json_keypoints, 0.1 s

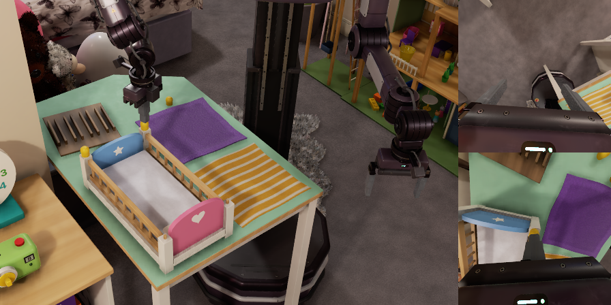R 171 -370 894, 0 -1 -100, -84 54 -1, 0. L 449 267 907, 0 -1 -100, 0 -100 1, 110. Base. Camera 1531 -169 1964, -75 2 -66, 0 100 4
{"right": {"points": [170.1, -369.2, 1013.9, 178.9, -375.8, 894.0, 162.2, -364.9, 893.8]}, "left": {"points": [449.2, 267.9, 1027.5, 449.0, 201.5, 908.3, 449.3, 331.5, 906.7]}, "base": [0.0, 0.0, 0.000]}

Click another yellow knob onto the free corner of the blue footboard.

{"right": {"points": [167.0, -371.8, 1019.5, 192.1, -388.2, 899.5, 141.7, -355.6, 899.5]}, "left": {"points": [450.7, 264.8, 1028.5, 450.4, 198.7, 909.1, 450.6, 328.7, 907.9]}, "base": [0.0, 0.1, 0.000]}
